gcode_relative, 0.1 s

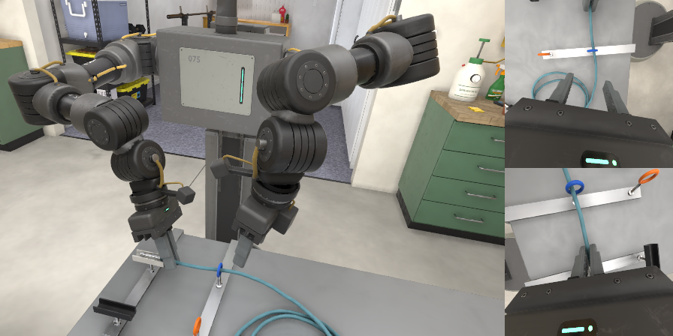R 569 63 44, 21 37 -90, 97 1 23, 6. L 586 219 143, -7 -21 -98, -96 28 1, 56. Camera 977 284 514, -86 -16 -48, -22 97 7

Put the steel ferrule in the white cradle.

T1 G91 G1 X0.0 Y0.0 Z0.0 A0.0 B0.0 C0.0 S0.0
